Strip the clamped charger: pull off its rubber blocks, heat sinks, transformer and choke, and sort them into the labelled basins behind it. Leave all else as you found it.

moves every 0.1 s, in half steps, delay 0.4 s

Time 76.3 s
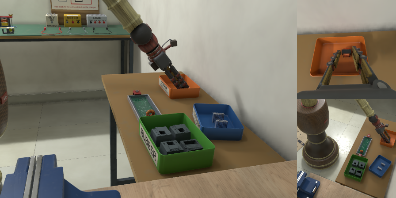C523 R536601531562577517527500404044e419475501

R451450424499500504500
R447476405499500506500
R445498394499500506500
R449498393499500506500
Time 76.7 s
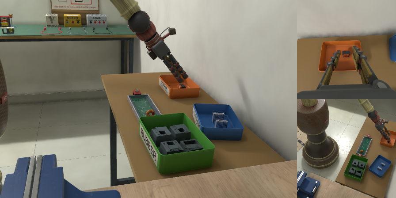C523 R533588529562576517527500404043e416463500

R447500393499500506500
R447498395499500506500
R445502396499500506500
R447504396499500506500
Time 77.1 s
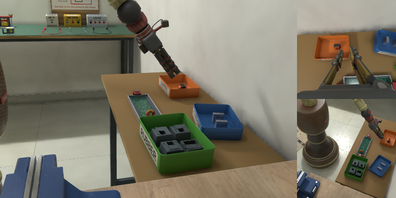C523 R522582509560578517527500404023e407452487

R447506396499500506500
R450510399
R456520409497500503500
R466536427497500503500
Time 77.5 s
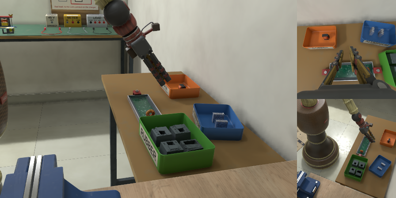C523 R512582488557581516527500404023e402448476

R485554458
R499566485500502502500
R508560502
R507546504
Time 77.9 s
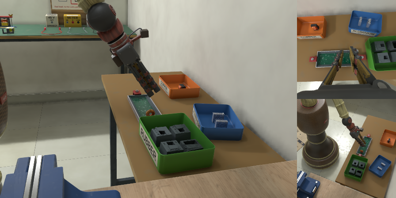C523 R503584470555582516528500404023e399447469

R503528503
R500514502
R500504502
hold
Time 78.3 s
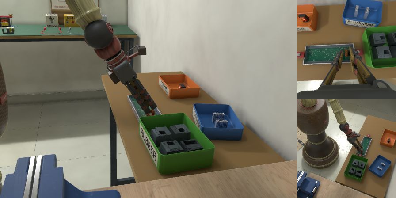C523 R503597464554583516527501404023e402457465

hold
R498496502
hold
hold
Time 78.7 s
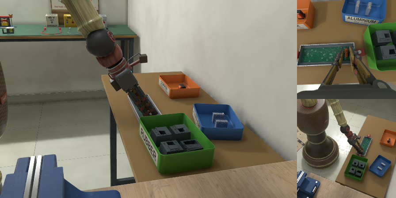C523 R504602465554583515527500404022e404461465

R497496503
R499496504
hold
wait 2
R498496502500500500477
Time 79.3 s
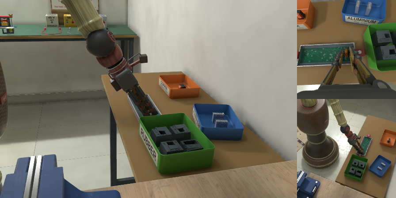C523 R504602465554583515527500404023e404461465

hold
hold
hold
hold
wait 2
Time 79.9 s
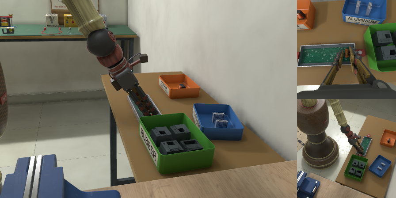C523 R504602465554583515527500404022e404461466

hold
R495492503
R495484503e502496502
R495474503e500490502
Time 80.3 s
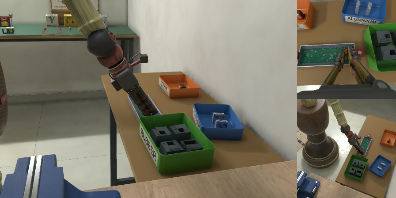C523 R504602465554583515527500404012e404461466

R495462503
R497454503
R498454502
R500454500
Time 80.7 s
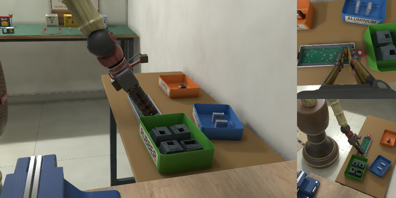C523 R504602465554583515527500404011e403461466

R500464500
R498478500
hold
hold
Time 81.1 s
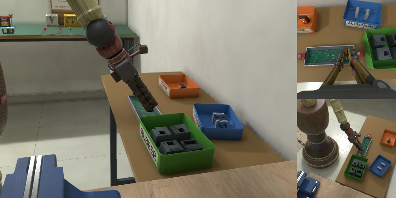C523 R504594465554583515527500404011e401455466

hold
hold
R500494510
R503492523
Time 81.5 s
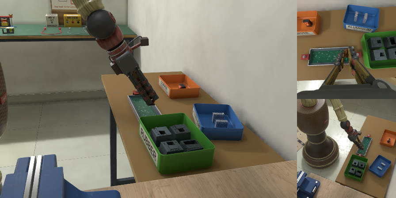C523 R504589465554583515527500404011e401450466

R511488545500500498500
R519484565
R525480585501500496500
R528480596501500496500
R529482602501500494500
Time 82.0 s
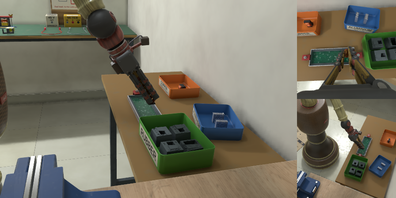C523 R504588467554583515527500404011e401450467

R531482603
R529484602501500496500
R531486603501498494500
R531488603
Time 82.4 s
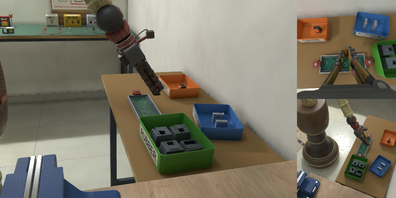C523 R510586483555582515527500404011e403450476

R529490602503500495500
R532492601
R530496600503500495500
R532496601
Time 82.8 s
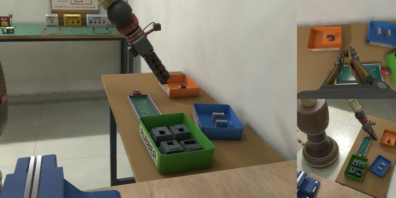C523 R517583505558580516527499404011e405450487

R530502598501500494500
R527524582
R524550560
R520562531
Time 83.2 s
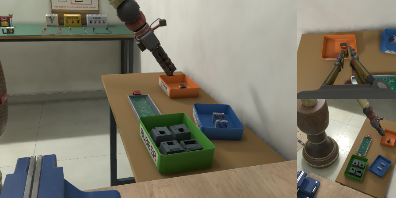C523 R523582526560579516527500404011e410453498

R516562510
R509554498
R503542497
R501526496
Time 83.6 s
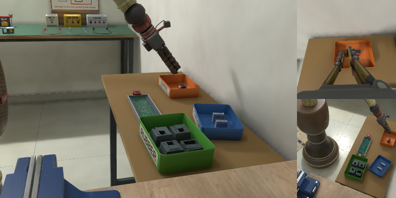C523 R529588544561577516526499404011e416460509

R498514498500500498510
R499506496
hold
hold
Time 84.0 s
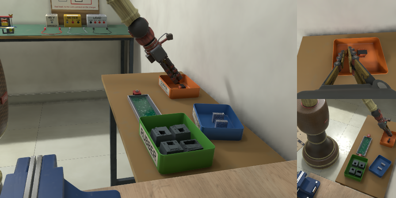C523 R533600547561577517527500404011e419474510

R495498497
hold
hold
hold
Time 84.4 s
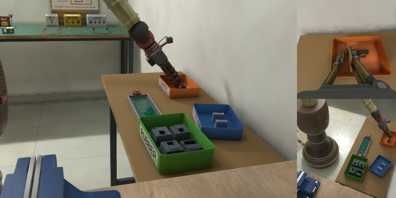C523 R533602546562577517527500404017e419476510

hold
hold
R495496495
R495498493
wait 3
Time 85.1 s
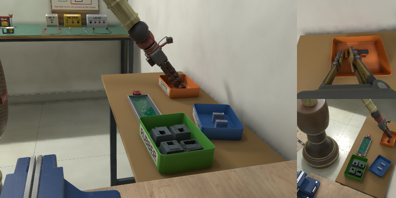C523 R533602546562577517527500404021e418476510

R495484497
R491470496
R487444495
R481424494500500500540
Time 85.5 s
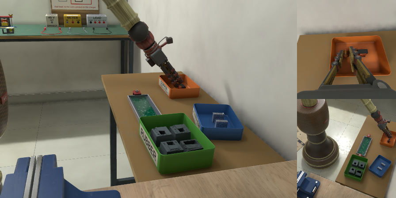C523 R533602546562577517527500404021e418476509

R477402493500500500540
R468400489500500500540
R464408488500498500540
R464422488500500500540
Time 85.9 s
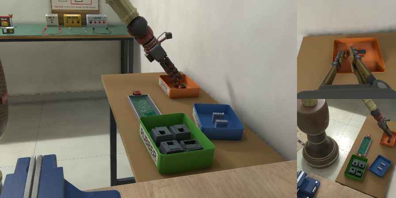C523 R532595545562577517527500404021e417471509

R470440489500500502536
R473454490
R481470492
R485482493
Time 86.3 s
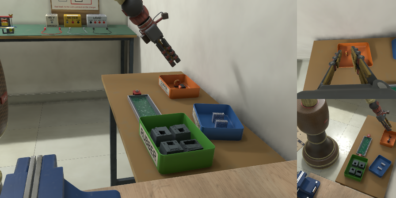C523 R526576544562576517527500404038e411452507

R491490496
hold
hold
R495500497
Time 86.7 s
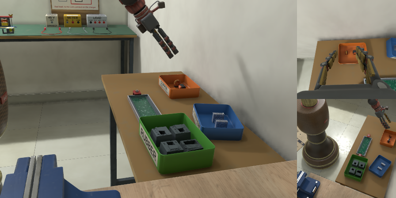C523 R522567543562577517527500404070e408441506

hold
hold
hold
R495500497
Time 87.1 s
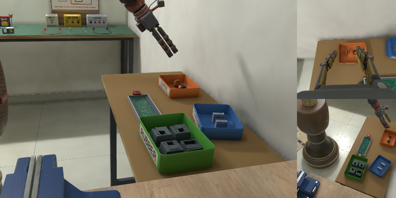C523 R522567543561577517527500404070e408440506

hold
hold
hold
hold
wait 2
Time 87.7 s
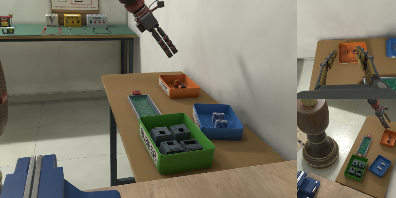C523 R521567543561577517527500404070e407440506

hold
hold
hold
hold
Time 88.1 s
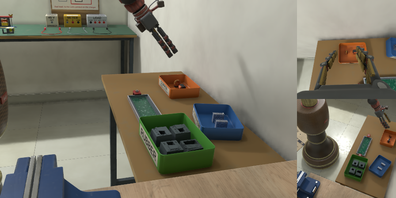C523 R521567543561577517527500404070e407440506

hold
hold
hold
hold
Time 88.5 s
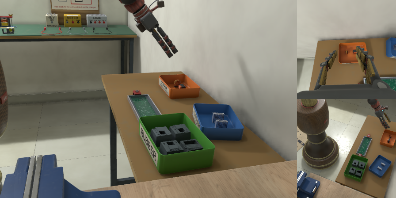C523 R521567543561577517527500404070e407440506

done
